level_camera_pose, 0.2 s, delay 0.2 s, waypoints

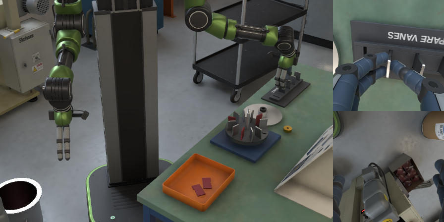R -343 1011 1299, 1 96 -27, 11 -27 -96, 126, tips 0 -75 146, 12 74 147, -12 74 147. L 479 1029 1741, -6 100 -7, 63 9 77, 1, tips 0 10 146, 12 -8 147, -12 -8 148. Base. Camera 1084, 0 55 83, 100 0 0
R414753575501596473511473404126t500500500i500500500m500500500 L620757685494600493563509577001t500500500i500500500m500500500 B500500500

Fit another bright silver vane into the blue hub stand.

R414753575501597474511474404126 L620754685494600493563509577000t500484492i500512493m500513493
